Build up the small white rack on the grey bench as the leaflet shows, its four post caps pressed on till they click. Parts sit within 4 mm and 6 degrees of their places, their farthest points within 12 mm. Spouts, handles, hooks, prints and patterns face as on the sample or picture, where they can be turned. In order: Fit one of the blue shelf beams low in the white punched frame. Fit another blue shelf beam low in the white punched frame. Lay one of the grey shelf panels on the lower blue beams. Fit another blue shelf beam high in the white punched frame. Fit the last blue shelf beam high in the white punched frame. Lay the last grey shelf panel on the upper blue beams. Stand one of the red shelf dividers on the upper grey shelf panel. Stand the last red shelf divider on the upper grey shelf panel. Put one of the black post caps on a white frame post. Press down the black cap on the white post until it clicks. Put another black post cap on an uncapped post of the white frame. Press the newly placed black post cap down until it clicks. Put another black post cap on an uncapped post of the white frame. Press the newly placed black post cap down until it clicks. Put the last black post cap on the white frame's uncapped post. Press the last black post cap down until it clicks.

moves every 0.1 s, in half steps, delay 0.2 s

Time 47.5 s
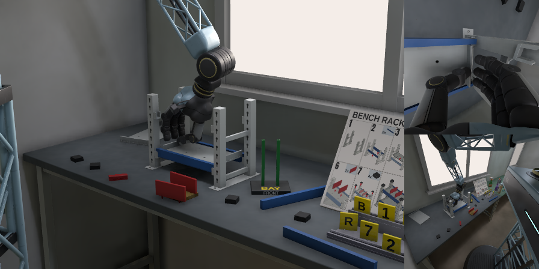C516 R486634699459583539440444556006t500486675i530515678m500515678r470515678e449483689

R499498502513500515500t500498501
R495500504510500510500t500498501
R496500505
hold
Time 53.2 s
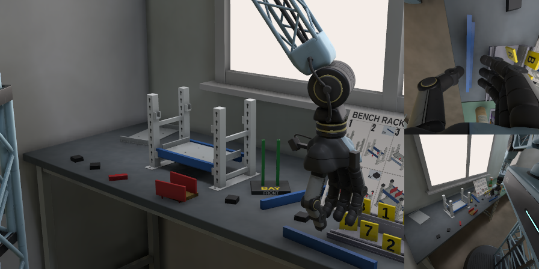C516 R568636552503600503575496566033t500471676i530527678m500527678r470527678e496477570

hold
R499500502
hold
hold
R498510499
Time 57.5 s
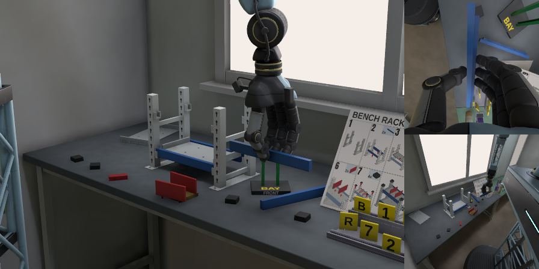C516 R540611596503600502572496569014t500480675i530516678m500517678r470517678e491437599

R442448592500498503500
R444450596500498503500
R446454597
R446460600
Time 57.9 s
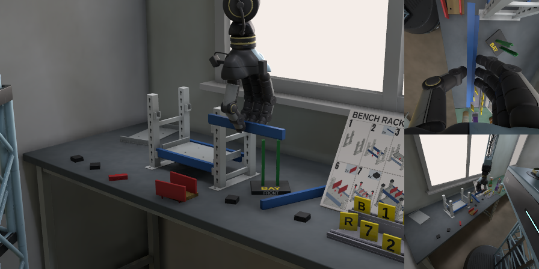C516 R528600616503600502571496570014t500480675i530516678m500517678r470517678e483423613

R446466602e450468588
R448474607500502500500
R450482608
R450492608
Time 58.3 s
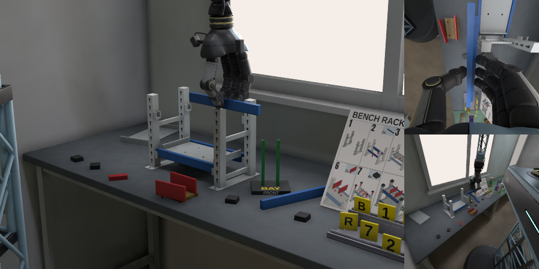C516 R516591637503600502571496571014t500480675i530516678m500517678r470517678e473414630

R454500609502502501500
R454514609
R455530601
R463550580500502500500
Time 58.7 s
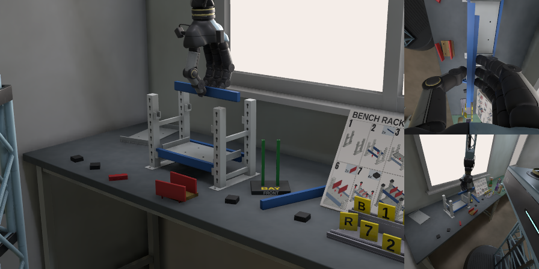C516 R505589661503600502572496569014t500480675i530516678m500517678r470517678e462412649

R476562554
R489556524
R497540508
R498520499
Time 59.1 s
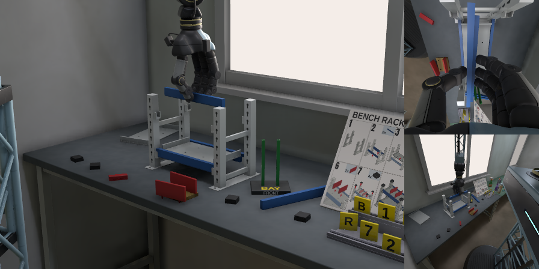C516 R497599679503600502573496569014t500480675i530516678m500517678r470517678e458421663

hold
hold
hold
hold
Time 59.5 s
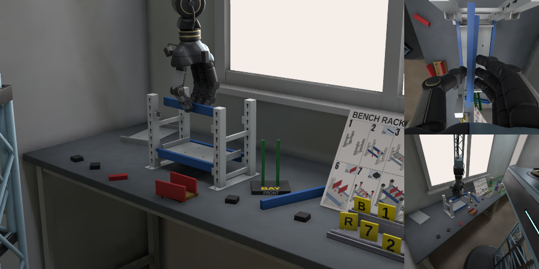C516 R497605680503600502573496569014t500480675i530516678m500517678r470517678e460426664

R498498496503500500500
R493498492
R490498487
R487498487
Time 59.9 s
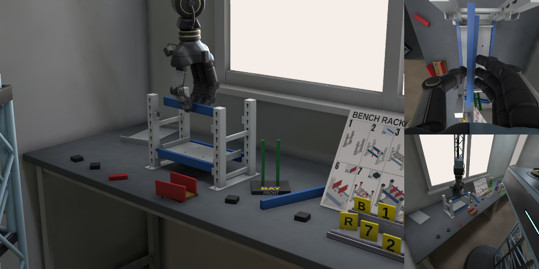C516 R497605679504600503573495569014t500480675i530516678m500517678r470517678e461426663

R493496487
R497496485
R497496488500498500500
R495496494500494500500
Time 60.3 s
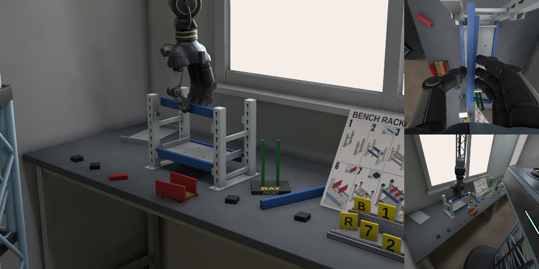C516 R495604677504600504573495569014t500480675i530516678m500517678r470517678e462424660

R495494496500492500500
R495494496500494500500
R495496494
R493500492
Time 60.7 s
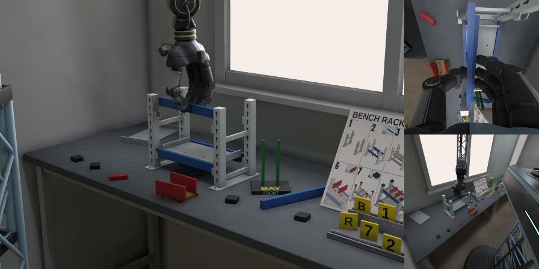C516 R494604675504600504570495571014t500480675i530516678m500517678r470517678e463423659

R492504491
R492506491
R490508490
R489508489
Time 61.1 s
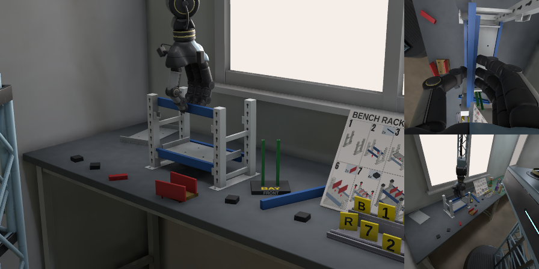C516 R493604675504600504569494572014t500480675i530517678m500517678r470517678e463423658

R492508491
R496506495
hold
R498504499
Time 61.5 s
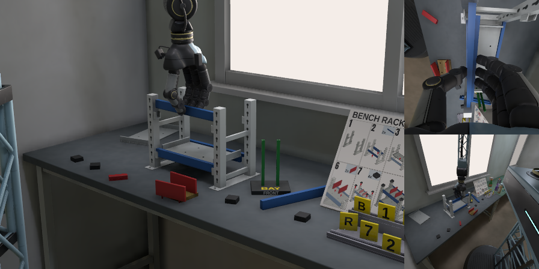C516 R492605673504600504569494572014t500480675i530517678m500517678r470517678e464424657

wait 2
R500502497
hold
Rt500522490i500485494m500486495r500485494
R497506498498498499500
R496510495
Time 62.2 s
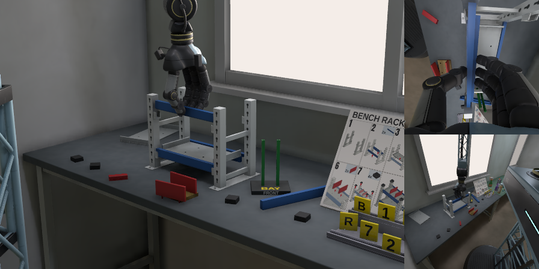C516 R492606673504600504569495572014t500480675i530517678m500517678r470517678e465424657

R498514496
R498518496
R500520497
R498522499
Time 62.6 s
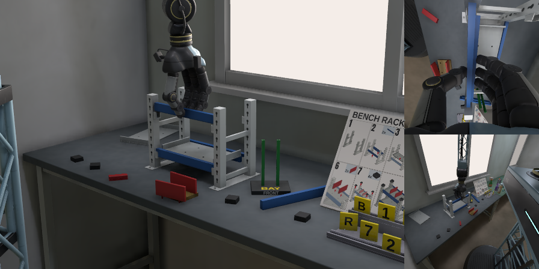C516 R491607673504600503569495573014t500480675i530517678m500517678r470517678e465426658

R498522499
R498518499
R500512497501500498500
hold
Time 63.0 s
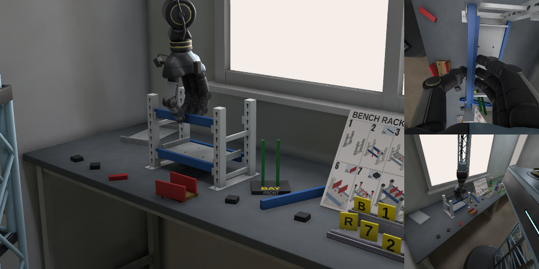C516 R491611673504600503569495573014t500480675i530517678m500517678r470517678e466429659

hold
Rt500517493i500489496m500490496r500489496
Rt500506498i500496499m500496499r500496499
Rt500499500i500501500m500501500r500501500
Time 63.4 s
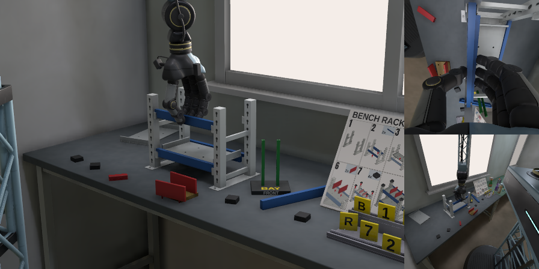C516 R491612673505600504569494572014t500480675i530517678m500517678r470517678e467430658

hold
Rt500499500
Ri500500499m500501500r500501500
Rt500497500i500502500m500503500r500503500
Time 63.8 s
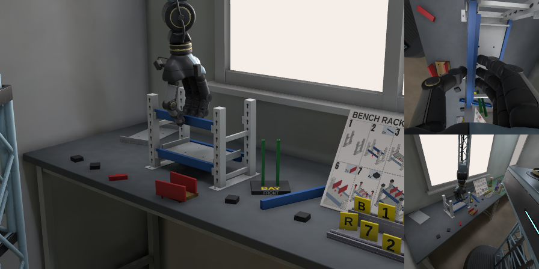C516 R492613672505600504569494572017t500478675i530519678m500519678r470519678e467430658

Rt500493500i500508500m500507500r500508500
Rt500492500i500509500m500507500
Rt500495500i500506500r500504500
Rt500498500i500502500m500502500
hold
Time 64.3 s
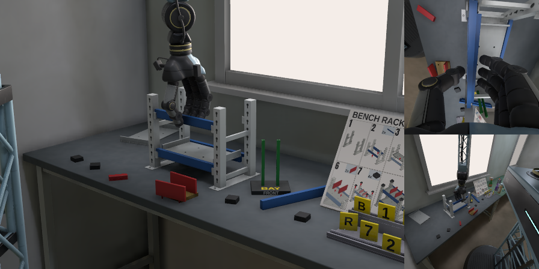C516 R491613672505600504569494572031t500472676i530526678m500526678r470526678e467430658

R500498500
R500490500
R498482499
R497470500
R500460500
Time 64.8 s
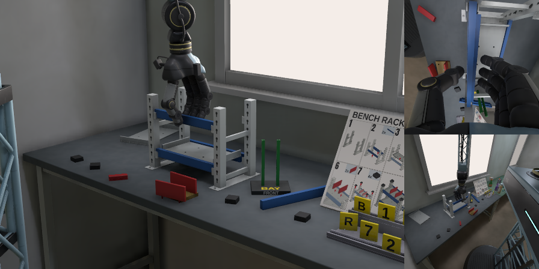C516 R491611672505600504569494573033t500471676i530527678m500527678r470527678e467430658

R508450496500506500500
R519446489499514502500
R534448478500526503500
R552454469500540503500
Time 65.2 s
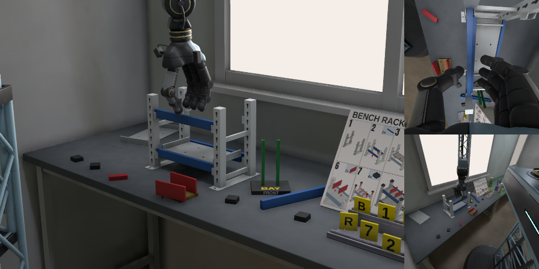C516 R492602672505600504571494570033t500471676i530527678m500527678r470527678e464422657

R566460457502550504500
R568466454502554504500e501488488
R570472448502556504500
R567482448500556503500
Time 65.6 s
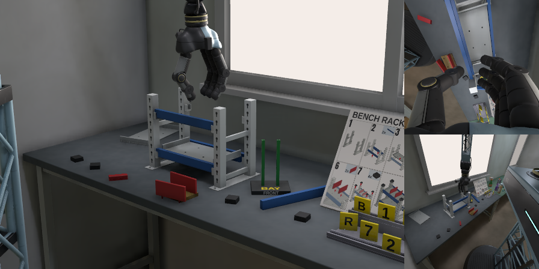C516 R504593664504600503589495545033t500471676i530527678m500527678r470527678e462415653

R570492445499556504500
R568500444501556506500
R567510443502554504500
R567516443500554503500
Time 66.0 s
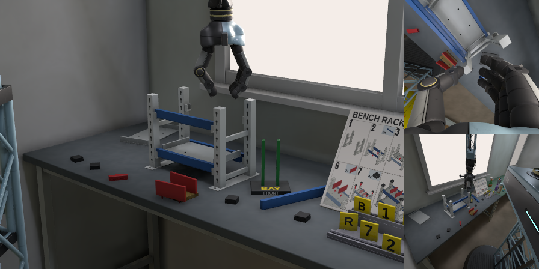C516 R519589653501600503600498504033t500471676i530527678m500527678r470527678e464417652

R567528443500556503500
R567538446500556503500
R567548446500556503500
R569552447500556503500
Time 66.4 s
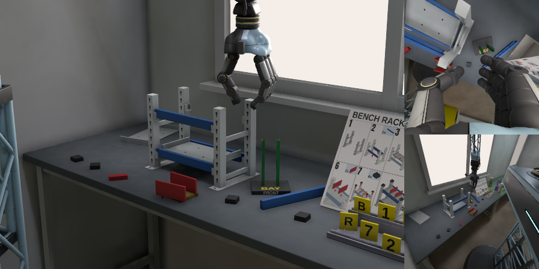C516 R534594641500600503593502462033t500471676i530527678m500527678r470527678e470426650

R567556448500556503500
R567558448499554502500
R559560452499548502500
R549562462500540500500
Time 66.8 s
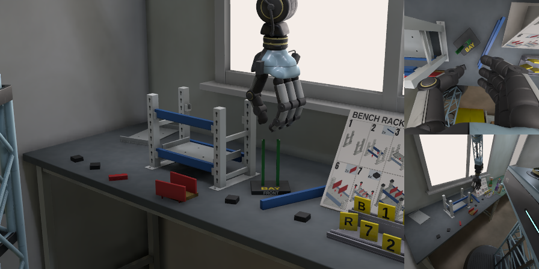C516 R549605629497600504569504428033t500471676i530527678m500527678r470527678e479444647

R530570475501524498500
R513576490500510497500e513572490
R501576498e508568496
R499572502e506564495
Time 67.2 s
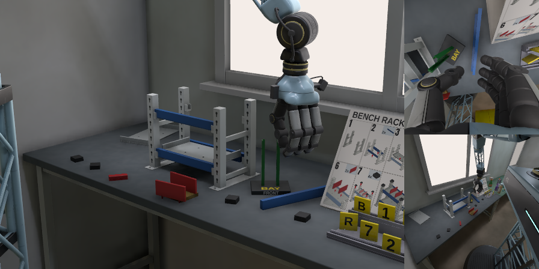C516 R558620622497600504549505413033t500471676i530527678m500527678r470527678e485463642

R500558500501500498500
R498544499
R500522500
hold
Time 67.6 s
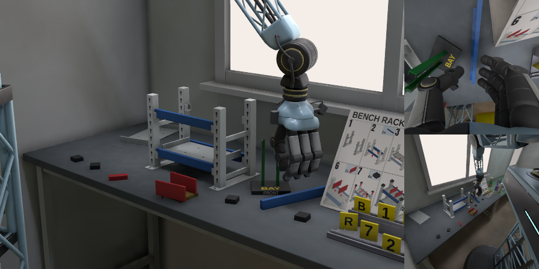C516 R558634622497600504548505413033t500471676i530527678m500527678r470527678e487477641

hold
hold
hold
R498516499
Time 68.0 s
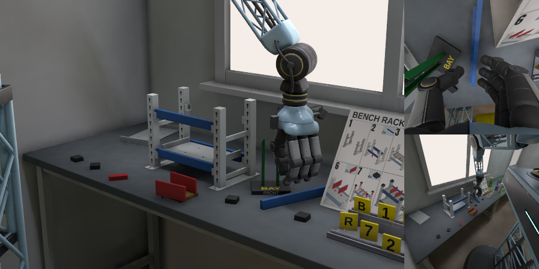C516 R558636622498600504548505413033t500471676i530527678m500527678r470527678e487479640

R498532496
R499542494500502500500
R502538497
R498534499
R500530500t500501501i500498500m500498500r500497500
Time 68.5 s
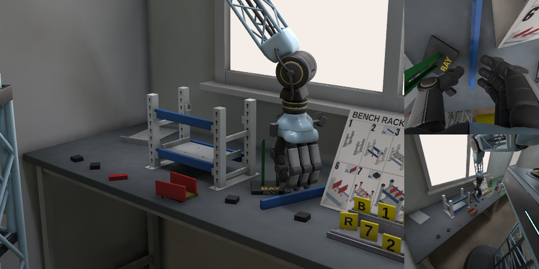C516 R558642622498600504548505412033t500471676i530527678m500527678r470527678e487484639

R498528499t500504500i500495500m500495500r500494500
R500524500t500505500i500495500m500495500
R499514502t500505500i500495500m500494500r500494500
Rt500505500i500495500m500494500r500494500
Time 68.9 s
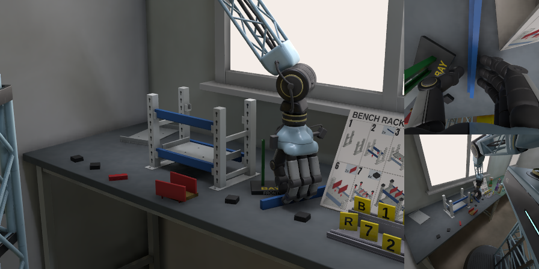C516 R558649621497600504548505412030t500472676i530525678m500525678r470524678e487491637

Rt500505500i500495500m500495500r500494500
Rt500505500i500495500m500494500r500494500
Rt500500499i500494500m500499500r500499500
Rt500505498i500498499m500497499r500496499
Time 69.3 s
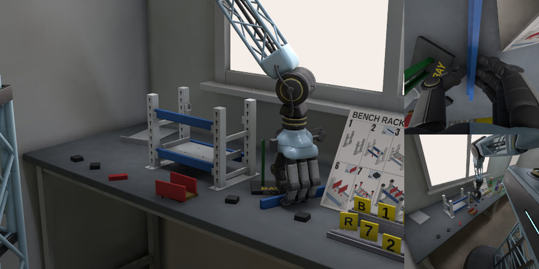C516 R558650621498600504548504412018t500477676i530519678m500518678r470518679e487493637

Rt500515494i500494497m500493497r500492497
R500500500500500500500t500524490i500490495m500489495r500488495
R500488500t500525489i500488495m500487495r500486494
R500476500
